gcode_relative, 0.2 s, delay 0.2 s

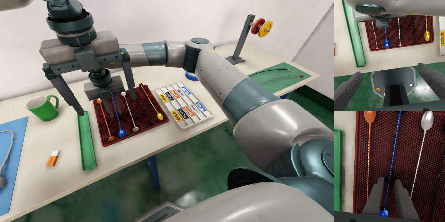R 592 -14 45, 0 0 -100, -4 -100 0, 24. L 442 -12 245, 0 0 -100, 0 -100 0, 128. Camera 126 -35 516, 59 -30 -75, -45 -89 0

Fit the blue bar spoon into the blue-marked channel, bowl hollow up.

T1 G91 G1 X-0.5 Y-0.6 Z-4.2
